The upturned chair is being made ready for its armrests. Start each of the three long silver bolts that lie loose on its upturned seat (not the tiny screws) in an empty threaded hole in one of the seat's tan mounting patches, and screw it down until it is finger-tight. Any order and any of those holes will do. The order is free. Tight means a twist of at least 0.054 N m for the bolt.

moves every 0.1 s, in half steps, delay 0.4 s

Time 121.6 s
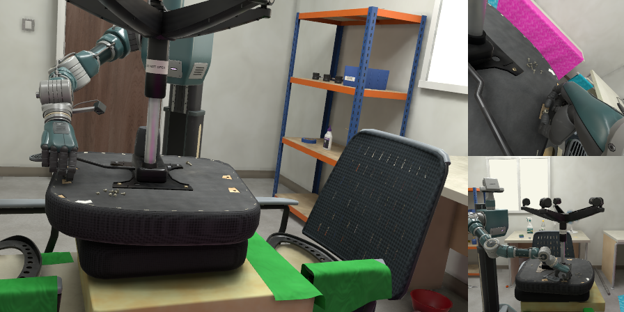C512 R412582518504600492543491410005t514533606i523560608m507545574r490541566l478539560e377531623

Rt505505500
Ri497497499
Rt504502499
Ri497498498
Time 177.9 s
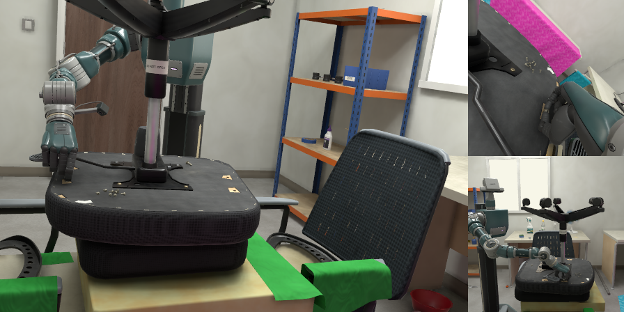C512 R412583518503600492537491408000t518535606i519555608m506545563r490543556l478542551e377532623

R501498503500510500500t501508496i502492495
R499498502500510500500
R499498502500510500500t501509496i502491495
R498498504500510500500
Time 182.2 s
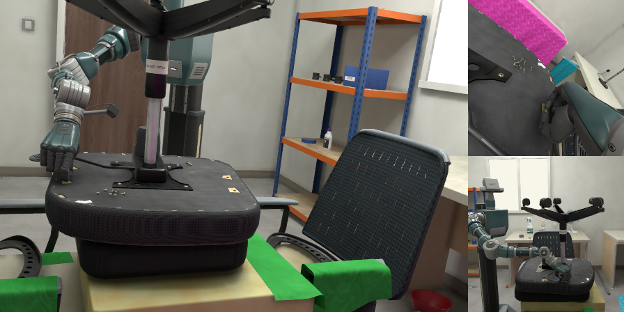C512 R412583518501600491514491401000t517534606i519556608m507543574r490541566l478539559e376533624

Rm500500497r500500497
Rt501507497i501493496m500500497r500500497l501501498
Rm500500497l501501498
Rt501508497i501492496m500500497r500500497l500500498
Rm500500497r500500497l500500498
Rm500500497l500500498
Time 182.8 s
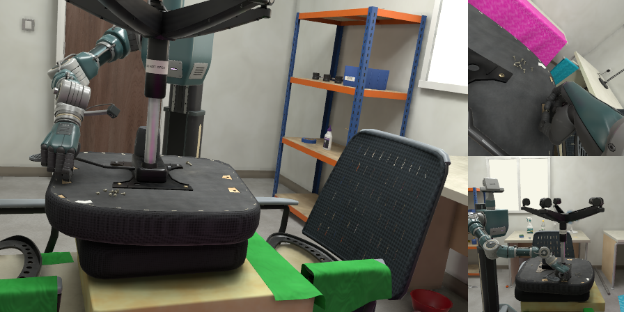C512 R412583518501600491514491401000t518536605i520554607m507543570r490541562l479540556e376533624

Rm500500497r500501497l500501498
hold
Ri501492496m500501498l500501498
hold
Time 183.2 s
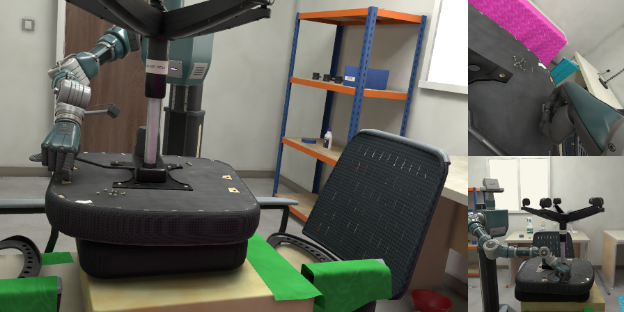C512 R412583518501600491514491401000t518537605i519554607m507544566r490541559l479540553e376533624

Rm500501498r499501499l500501499
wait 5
Rt501505497i501496497m500500501r500500501l500500501
Rt500498500i500504500m500500502r500499502
Rt499497500i501505500m500500503r500499503l500499502
Rt496498500i503503500l501499502
Rt494500500i506500500m500500502r500500502
Rt493502500i507497500m500499502r500500502l501500502
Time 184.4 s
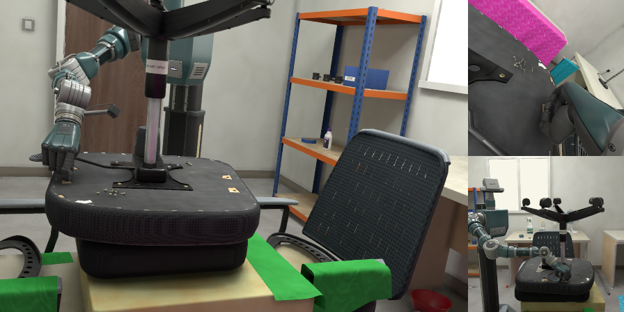C512 R412583518501600491514491401000t518536605i519554608m507545563r490542557l478542551e376533624

Ri504496500
Rt500505499i500494499m500500502
Rt505509497i495491496r500500501
Rt507511496i494489494
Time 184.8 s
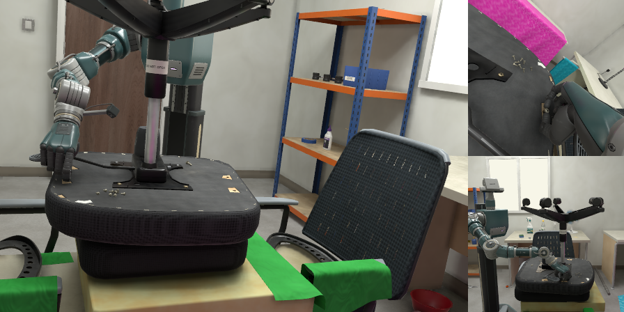C512 R411583518501600491514491401001t512535605i525557608m507544566r490541560l478541554e376533624

Rt508508497i496491495l500500501
Rm500500501
Rt508509496i498493496
Ri501497499r500500501
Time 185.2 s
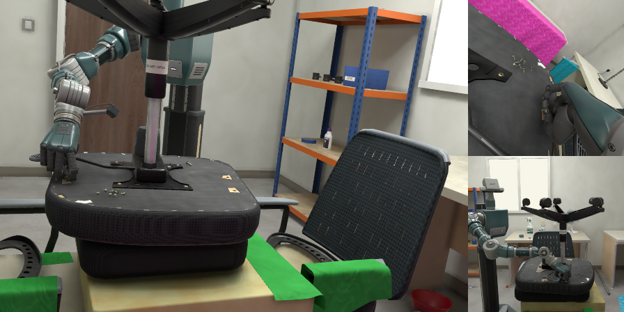C512 R411583518501600491514491401000t512538605i524552607m507544568r490541561l479541555e376533624

R494498500
R491498501t502508495i501496497
Ri499495496
R496500500i499494496
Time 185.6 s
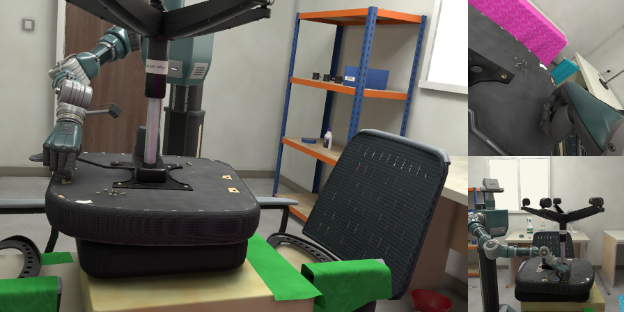C512 R413583518501600491514491401000t519539605i520549606m507544569r490541562l478541556e376533624

Ri498494496
Rt496497500i496505501
Rt497495500i499508502
Rt497495500i500508501
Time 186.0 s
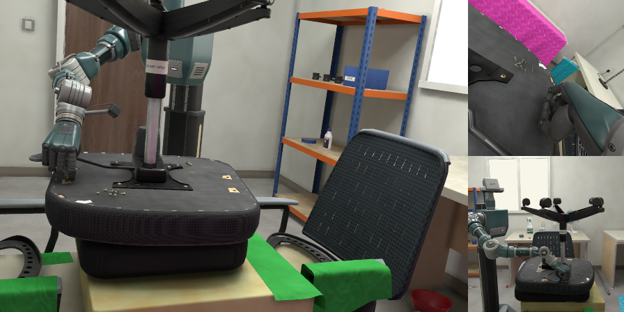C512 R412583518501600491514491401000t521539605i523549606m507544569r490541562l478541556e376533624

Rt496497500i502505501
Rt495500500i505500500
R504498502t493501500i506498500
R504498502t494502500i505497500
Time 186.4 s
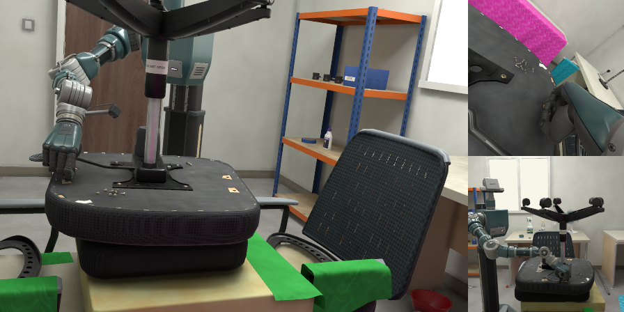C512 R412583518501600491514491401000t518536605i520555608m507544569r490541562l478541556e376533624

R504498502t498503499i501495499
Rt503507498i496492497
Rt507511497i494489495
Rt508509497
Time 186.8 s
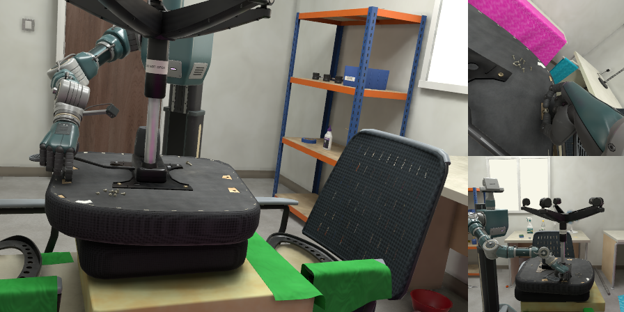C512 R411583518501600491514491401000t512535605i525557608m507544569r490541562l478541556e376533624

Rt508508497
R500500500i498493496
hold
hold
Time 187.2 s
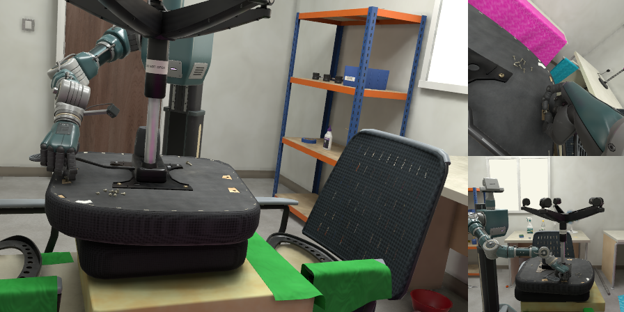C512 R412583518501600491514491401000t512538606i523551607m507544569r490541562l478541556e376533624

hold
hold
hold
Rt501507497
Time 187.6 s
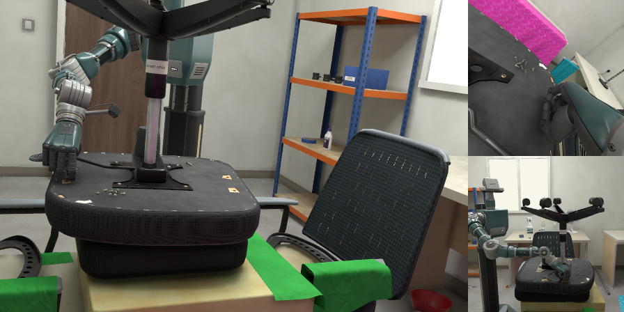C512 R413583518501600491514491401000t519539605i522548606m507544569r490541562l478541556e376533624

Rt500508496i499495496
Rt497504497i500499498
Rt494498499i503505500
Rt493496500i505507501
Rt495497500i502507502
Rt500498500i499505502
Rt504499500i495503501
R503498503t505499500i495502500
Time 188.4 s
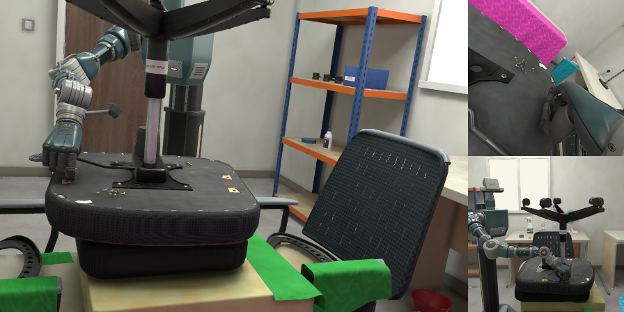C512 R412583518501600491514491401000t516537605i523551606m507544569r490541562l478541556e376533624

Rt499500500i501500500
Rt501500501i499502500m500499504r500500502l500499501
R502500501t501499501i498503500m500499505l501498503
Rt503500501i497499500r500499503l501498504
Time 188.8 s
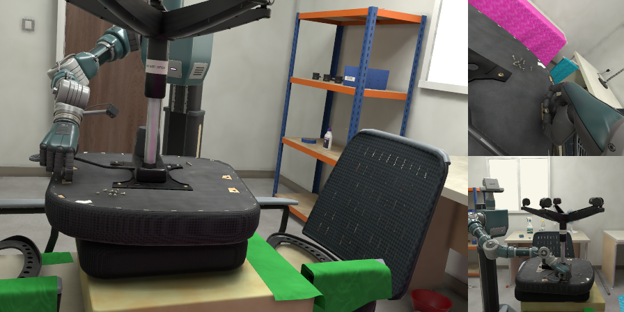C512 R411583518501600491514491401002t516534605i521558608m507544569r490541562l478541556e376533624

Rt501505500i498495500
Rl500500501
Rt500500499i500495500
Rt501502498i501497498
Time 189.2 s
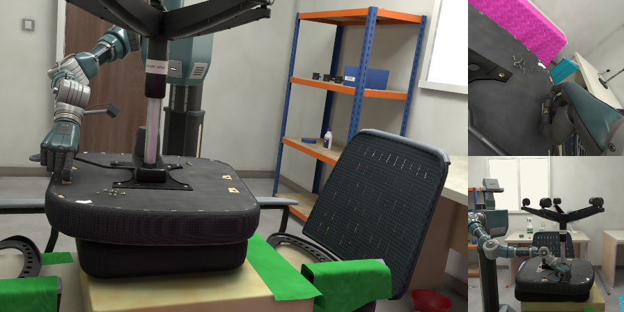C512 R412583518501600491514491401003t517534606i519560608m507543573r490541564l479539559e376533624

Rt501505496i501494495m500500497r500500498l501501498
R501498503t501510495i502492494r500500497
Rt501509496m500500497l501500497
Rm500500497r500500497l500500497
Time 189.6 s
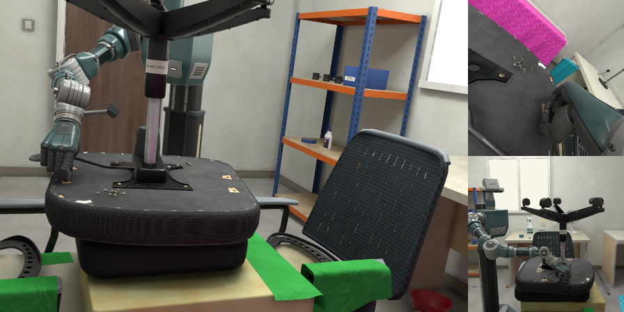C512 R412583518501600491514491401000t518535606i519555608m507543573r490540565l479539559e376533624

Ri501493496m500500497r500500497
Rt501508496m500500497l500500498
Ri501492496m500500497r500500497l501501498
hold
Rm500500497r500501497l500501498
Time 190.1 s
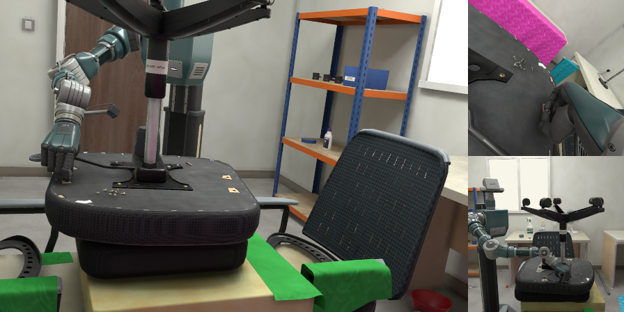C512 R412583518501600491514491401000t518537606i519555607m507543569r490540561l479540555e376533624

hold
R499498502
Rt500508496m500501498r500501499l500501498
hold
hold
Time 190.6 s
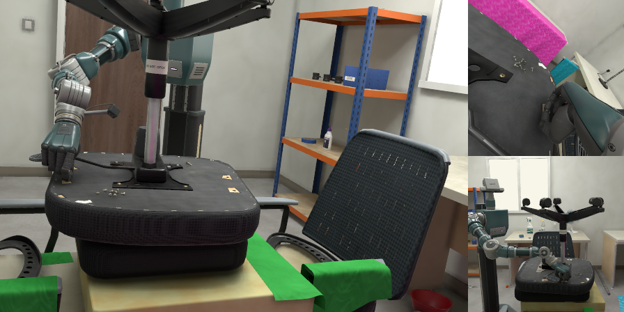C512 R412583518501600491514491401000t518537606i519554607m507544564r490541557l478541552e376533624

Rm500501500r499501499
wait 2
Rt501507496i501493496m500500501r500500501l500500501
Rt500499499i500502499m500499502r500499502
Rt500497500i501505500m500499503r500499503l500499502
Rt497498500i503504500l501499502
Rt494499500i506501500m500500502r500500502
Rt491501500i507497500m500500502r500500502l501500502
Rt492503500
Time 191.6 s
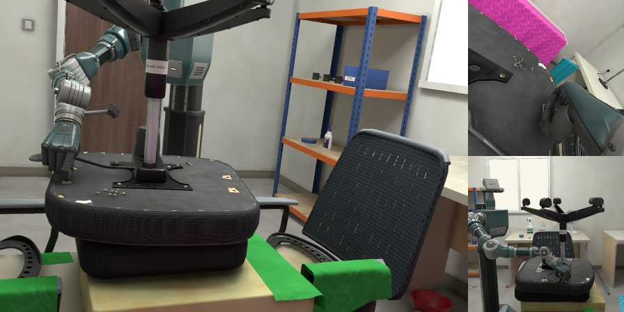C512 R412583518501600491514491401000t518536605i519556607m507545564r490542557l478542552e376533624

R504500502t498505499i501495499
Rt504509498i496492497m500500501r500500501
Rt509511496i494489495
Rt509508497m500500501l500500501
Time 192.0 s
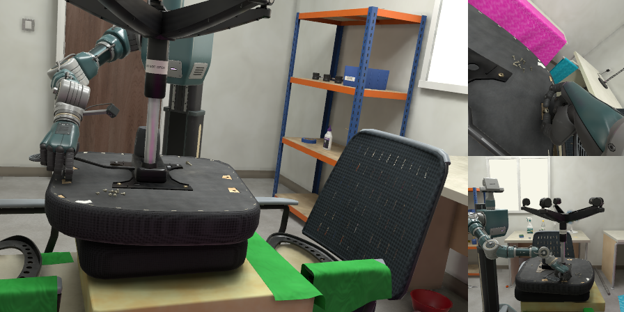C512 R411583518501600491514491401000t511535605i526557607m507544567r490541560l478541554e376533624

Ri497493496
Rt508509496m500500501r500500501
hold
Rt504508495i498495496
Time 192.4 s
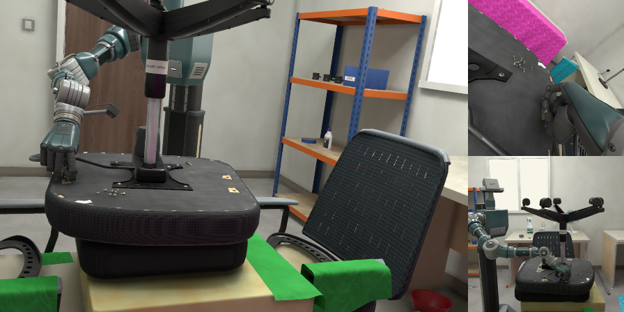C512 R412583518501600491514491401000t511539606i524552607m507544568r490541561l479541555e376533624

R499498497t503509495
Rt503509495i498495496
R494498500i500496497
hold
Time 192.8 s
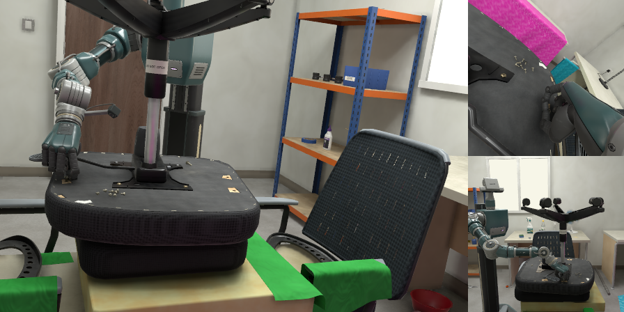C512 R412583518501600491514491401000t518539606i523549605m507544569r490541562l478541556e376533624

Rt499497500i498505501
Rt499495500i499507501
Rt499494500i499508501
Rt498496500i501505501
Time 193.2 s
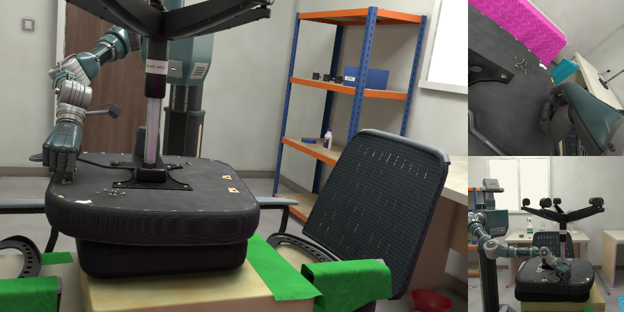C512 R413583518501600491514491401000t520540605i520550606m507544569r490541562l478541556e376533624

Rt494499500i504502500
Rt491501500i507498500
R504498502t491503500i507497500
R504498502t495504500i503495500
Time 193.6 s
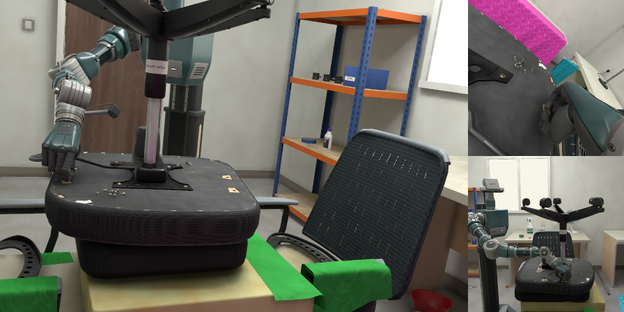C512 R412583518501600491514491401001t519535605i519558607m507544569r490541562l478541556e376533624

Rt502507499i499493498
Rt507510497i495490496
Rt508511496i494490495
Rt508508497
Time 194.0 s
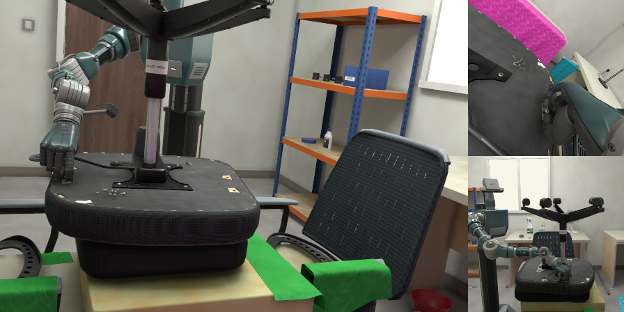C512 R411583518501600491514491401000t510536605i526556607m507544569r490541562l478541556e376533624

Rt508508496i496493495
hold
Rt507509495
R496500498t504509495i499496497
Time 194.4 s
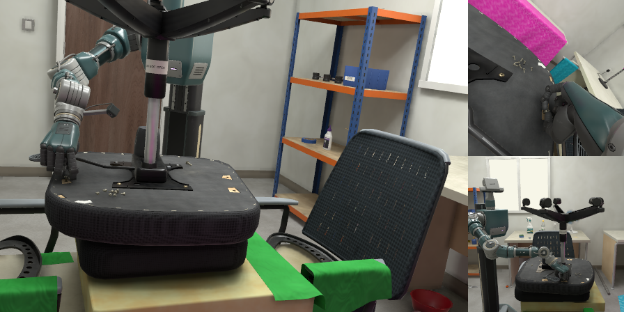C512 R411583518501600491514491401000t512539606i525550607m507544569r490541562l478541556e376533624

Rt503509495
Ri499495496
Rt502508495
hold
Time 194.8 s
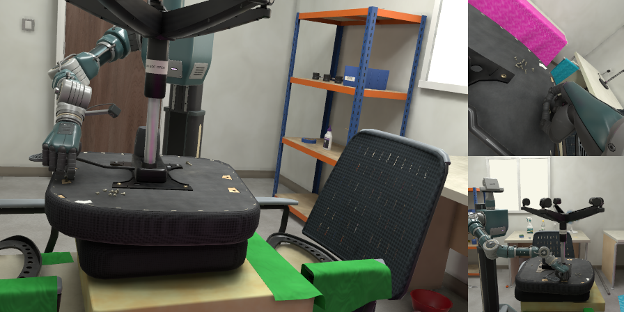C512 R413583518501600491514491401000t519539606i522549606m507544569r490541562l478541556e376533624

Rt499496500i496506501
Rt499495500i496509501
Rt498495500
Rt495497500i501504500
Rt492500500i506500500
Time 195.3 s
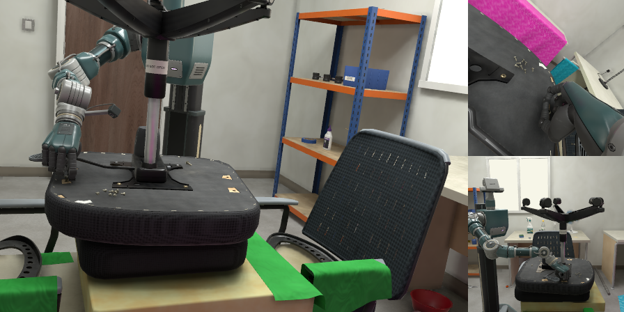C512 R412583518501600491514491401000t521539605i522551606m507544569r490541562l478541556e376533624

Rt490502500i508497500
R504498502t493503500i505496500
Rt499506499i500494499
Rt506509498i496491497
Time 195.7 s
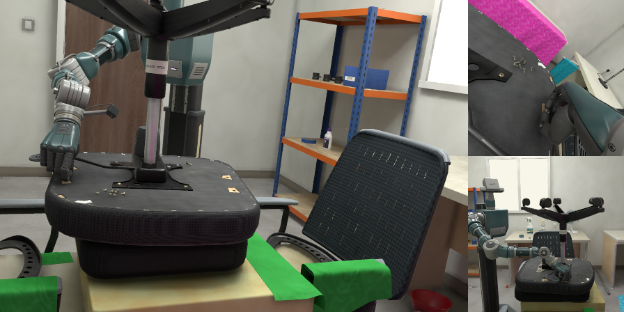C512 R411583518501600491514491401002t515534605i521558607m507544569r490541562l478541556e376533624

Rt508511496i494489495
Rt509508497i496492496
hold
Rt508509496i498494496
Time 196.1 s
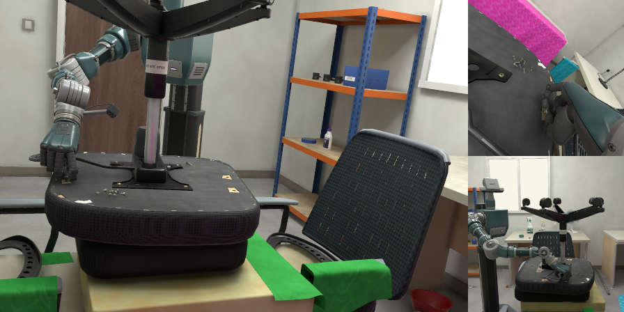C512 R411583518501600491514491401000t509538605i526553607m507544569r490541562l478541556e376533624

R494500500501502503500i501498499
Rt502508496i501497498
Rt502508495i500495496
R494500500
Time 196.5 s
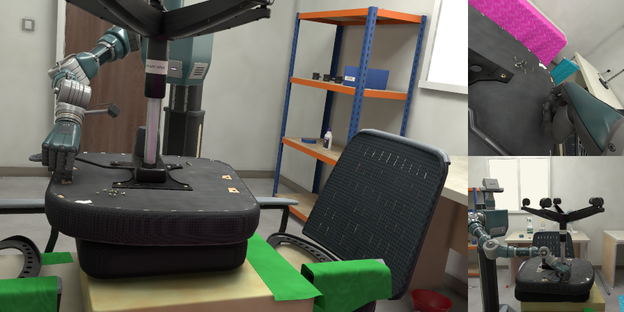C512 R413583518501600491514491401000t518539606i520550606m507544569r490541562l478541556e376533624

R496500500
R496498500
Rt499497500i498504501
Rt499495500i498507501
Rt499494500i498508501
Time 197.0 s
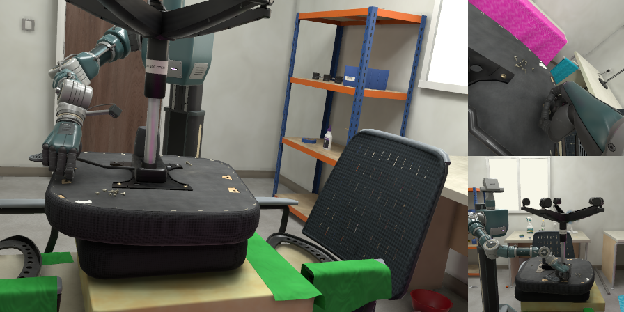C512 R412583518500600491514491401000t520540605i521550606m507544569r490541562l478541556e377533624

Rt497496500i501505501
Rt494499500i505501500
R504498502t491501500i508498500
Rt491503500i506497500
Rt496504500i502495500
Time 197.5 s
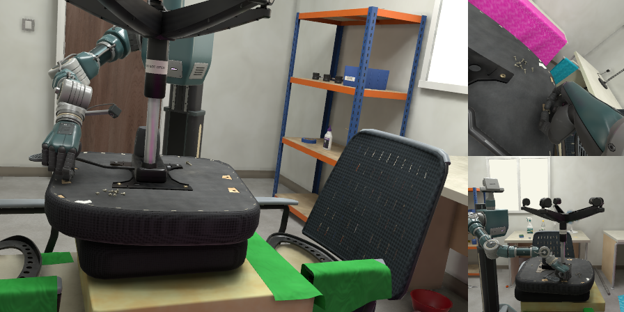C512 R411583518500600491514492401001t519535605i519558607m507544569r490541562l478541556e376533624

Rt503508499i497492498
Rt508511497i494489495
Rt510509497i495491495
hold
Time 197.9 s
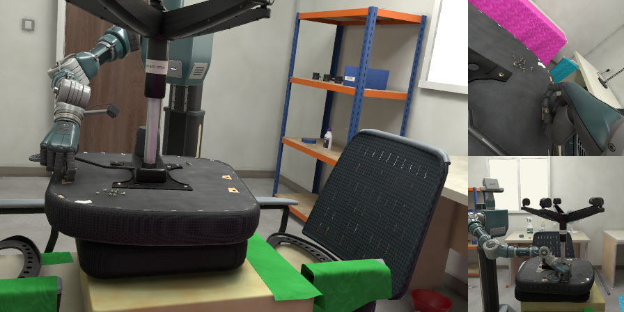C512 R411583518500600491514492401000t509536605i527556607m507544569r490541562l478541556e376533624

hold
Ri499496497
hold
R496498500t502507496
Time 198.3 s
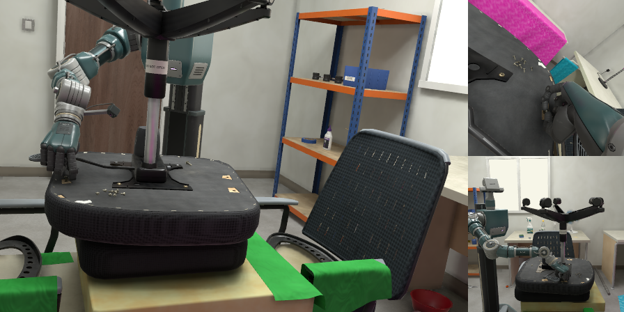C512 R412583518500600491514491401000t513538607i523551607m507544569r490541562l478541556e376533624

Rt501507496i499495497
Ri499495496
Rt501507496
R494500500t499508495
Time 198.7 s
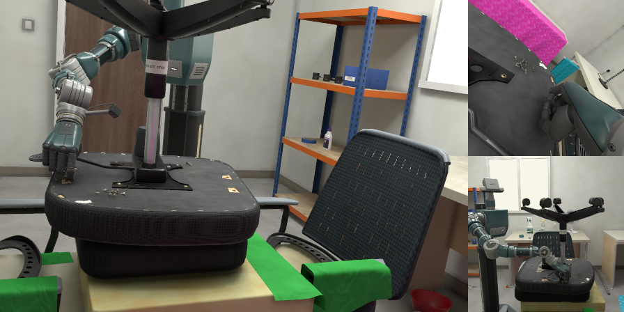C512 R412583518500600491514491401000t519540606i521550606m507544569r490541562l478541556e377533624

Rt498504497i501498498
Rt496497499i502505500
Rt496495500i503508501
Rt497495500i502507501
R496498500t499497500i500504501
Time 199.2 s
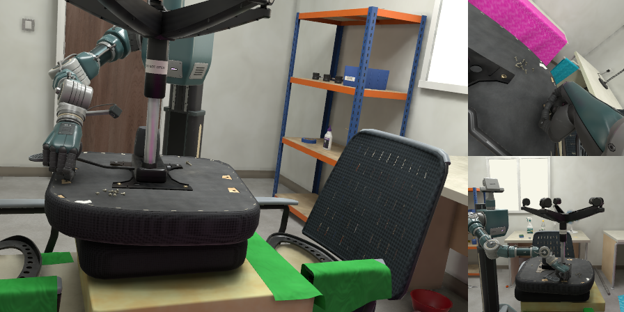C512 R413583518500600491514491401000t519540605i520551606m507544569r490541562l478541556e377533623

Rt501499500i498502501
R503498503t502500500i497501500
R506498502t499500500i501500500
Rt500500501i499501500m500499503r500500502l500499501
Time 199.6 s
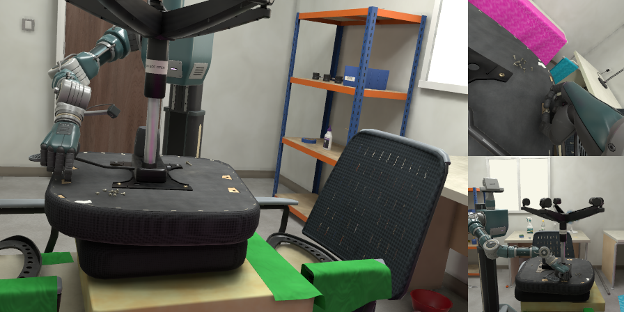C512 R411583518500600491514491401002t516534605i522558607m507544569r490541562l478541556e376533624

Rt500499501i498501501m499499505r500499503l500500502
R499500502t501500501r500499504l501498504
Rt501505500i499496500l501499503
Ri500495500r500500501
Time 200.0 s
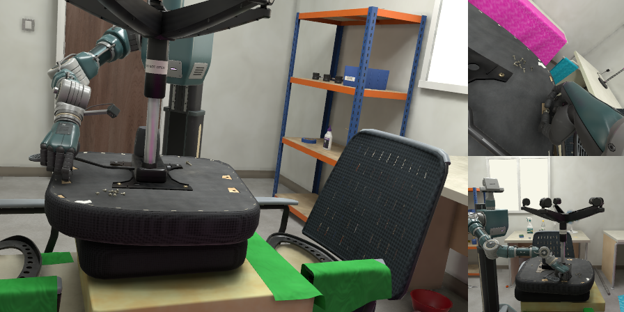C512 R412583518500600491514491401003t516534606i520559607m507543571r490541563l478540556e376533624

R503498503t500502500i500495500
Rt500499499i500499499
Rt501503498i501496497m500501499r500500498l500500499
Rt501507496i502493495m500500497r500500497l500500497
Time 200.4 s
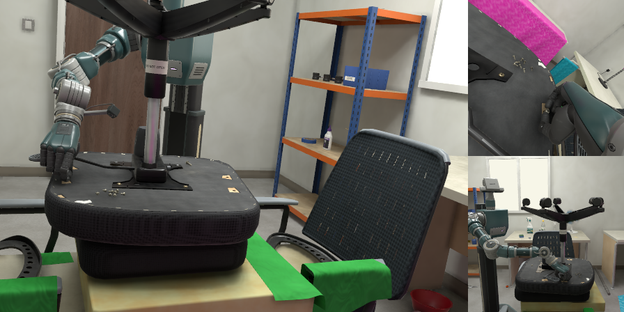C512 R411583518500600491514492401000t518536607i518558608m506543574r490540566l479539559e376533624

R502498501t501508495i502492495l501500497
Rm500500497r500500497
Rt501508497i501493497m500500497r500500497l501501498
Rm500500497l501500498
Rm500500497r500500497l500500498
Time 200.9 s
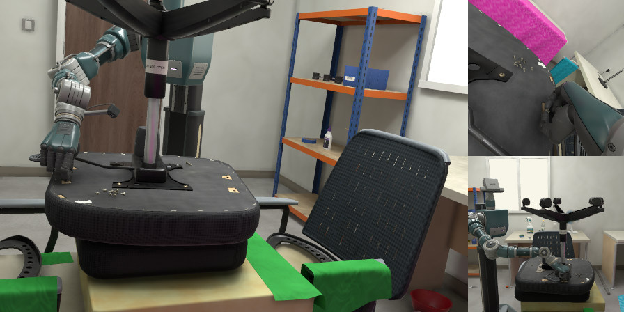C512 R412583518500600492514492401000t518537606i519556607m506543572r490540564l478539558e376533624

Rt500508496i500493496m500500497l500500498
hold
Rm501500497r500501497l500501498
hold
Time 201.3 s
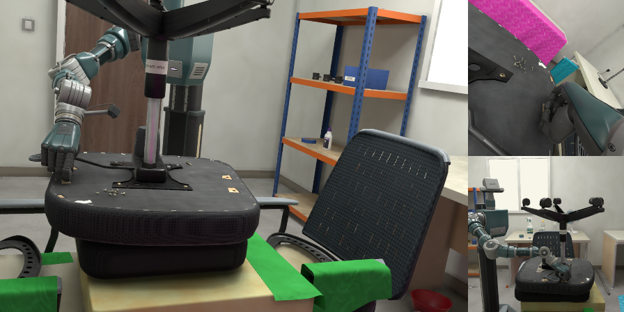C512 R412583518500600491514491401000t518538606i520555607m506543568r490540561l479540555e376533624

hold
Rt501508496m500501499r500501499l500501499
hold
hold
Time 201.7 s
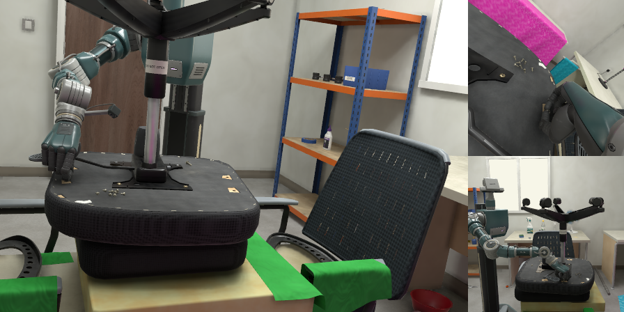C512 R412583518500600491514491401000t518538606i519555607m507543565r490541558l479540553e376533624

Rm500501499r499501499
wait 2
Rm500500501r500500501l500500501
Rt500499499i500502499m500499502r500499502
Rt500497500i501505500m500499503l500499502
Rt498497500i503504500m500500503r500499502l501499502
Rt494499500i505501500r500500502
Rt492501500i507498500m500500502r500500502l501500502
Rt492503500i505497500m500500502r500500502
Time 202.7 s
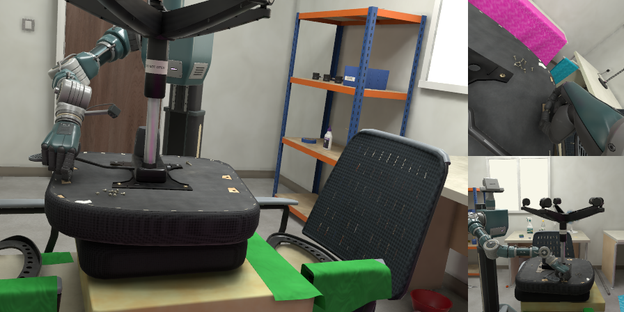C512 R412583518500600491514491401000t518536606i519557607m507544564r490541558l478541552e376533624

Rt498505499i502495499
Rt504508498i497492498r500500501l500500501
Rt508511496i494489495m500500501r500500501
Rt509509497
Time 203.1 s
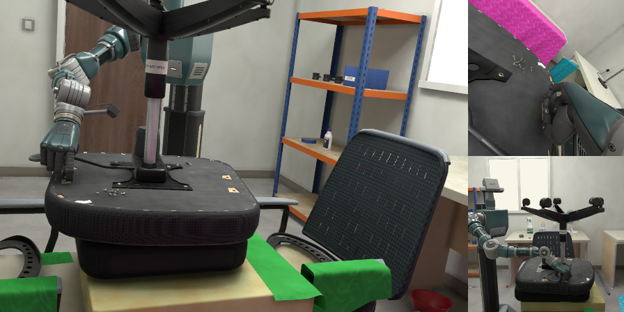C512 R411583518500600491514491401000t510536606i526557607m507544567r490541560l479541555e376533624

hold
Rm500500501
Rt507509495i496493495
Rr500500501l501500501
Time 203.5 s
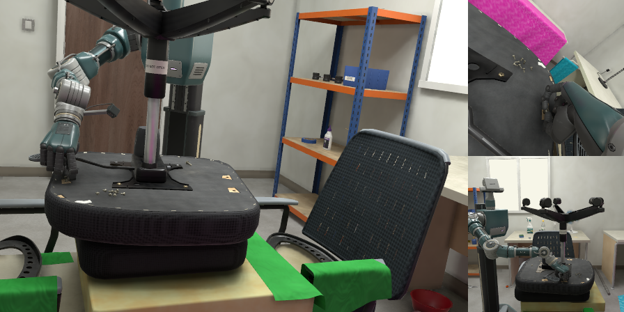C512 R411583518500600491514491401000t512539606i525551606m507544569r490541562l478541556e376533624

Rt504509494
Ri499495496
hold
R496498500t502509495
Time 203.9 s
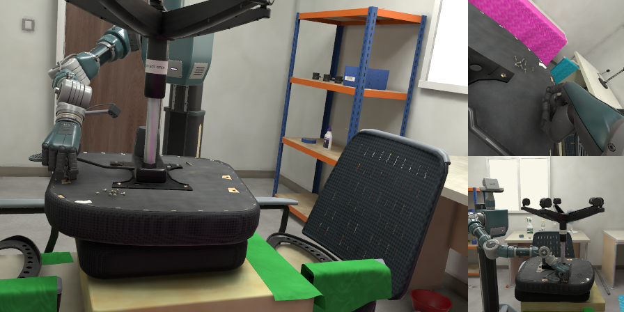C512 R412583518500600491514491401000t519539606i522549606m507544569r490541562l478541556e377533624

Rt499498501i499505502
Rt499495501i499507502
Rt499494500i499509501
Rt498496500i500506500
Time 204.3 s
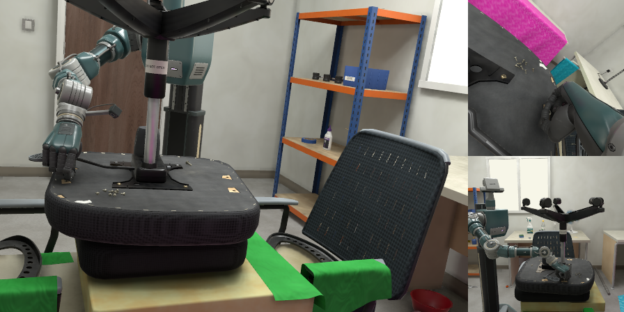C512 R413583518500600491514491401000t520540605i520550606m507544569r490541563l479541557e377533623

Rt495499500i504502500
Rt491501500i507498500
R504498502t491502500i508496500
Rt495504500i504496500
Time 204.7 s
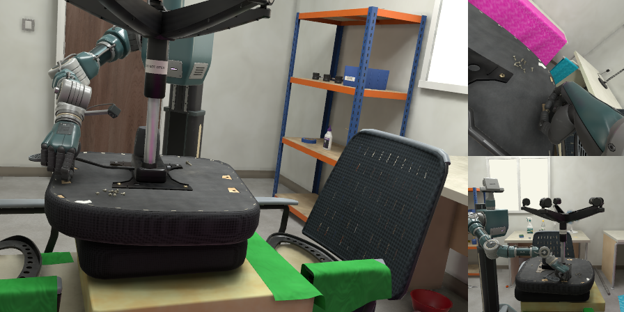C512 R411583518500600491513492401002t519535605i519559607m507545569r490541563l479541557e376533624

Rt501507499i499493498
Rt506510497i494490496
R504500502t508512496i494489495
R504500502t508509497i496492496
